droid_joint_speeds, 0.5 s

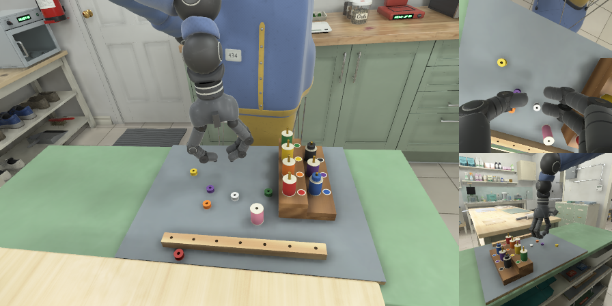R joints 126 17 -112 119 -61 25 73, 599 53 94, -2 4 -100, -48 88 5, 24, tips 0 -24 159, 15 22 160, -15 22 160. Torso joints 483. Camera 1080 272 509, -73 -30 -61, -32 94 -9

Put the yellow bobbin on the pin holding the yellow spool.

[-0.03, 0.27, -0.12, 0.22, -0.05, -0.19, 0.42, 0.84, 0.000, 0.000, 0.000, 0.000, 0.000, 0.000, 0.000, 0.000, 0.000, 0.000]
